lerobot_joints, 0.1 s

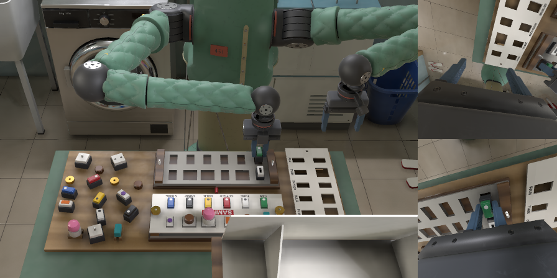R joints 102 20 -94 114 -81 86 -91, 605 106 67, 0 0 -100, -7 100 0, 23. L joints 138 65 -123 124 112 -90 58, 592 343 181, 0 0 -100, 7 -100 0, 90. Torso joints 516. Base. Camera 1801 -2 1232, -73 -3 -68, -6 100 2
{"right_j1.pos": 101.5, "right_j2.pos": 20.5, "right_j3.pos": -93.5, "right_j4.pos": 113.6, "right_j5.pos": -80.6, "right_j6.pos": 86.2, "right_j7.pos": -91.3, "right_grip.pos": 21, "left_j1.pos": 138.1, "left_j2.pos": 64.9, "left_j3.pos": -122.7, "left_j4.pos": 124.1, "left_j5.pos": 111.8, "left_j6.pos": -89.7, "left_j7.pos": 57.7, "left_grip.pos": 82, "t1.pos": 516.2, "forward.pos": 0.0, "left.pos": 0.0, "turn_left.pos": 0.0}

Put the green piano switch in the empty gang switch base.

{"right_j1.pos": 101.4, "right_j2.pos": 20.4, "right_j3.pos": -93.6, "right_j4.pos": 113.7, "right_j5.pos": -80.8, "right_j6.pos": 86.1, "right_j7.pos": -91.2, "right_grip.pos": 13, "left_j1.pos": 138.1, "left_j2.pos": 64.9, "left_j3.pos": -122.7, "left_j4.pos": 124.1, "left_j5.pos": 111.8, "left_j6.pos": -89.7, "left_j7.pos": 57.7, "left_grip.pos": 82, "t1.pos": 516.2, "forward.pos": 0.0, "left.pos": 0.0, "turn_left.pos": 0.0}
